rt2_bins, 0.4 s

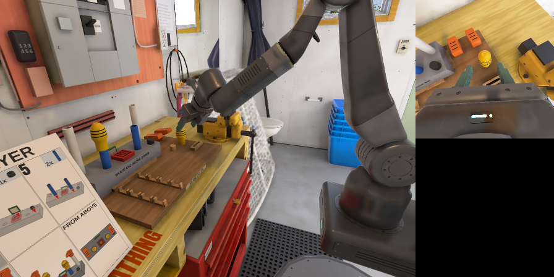R 633 -20 103, 61 -27 -74, -40 -92 0, 57. Base. Camera 244 637 376, 39 -83 -39, -91 -41 -3

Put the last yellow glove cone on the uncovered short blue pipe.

0 132 126 124 128 128 128 122 128 128 128
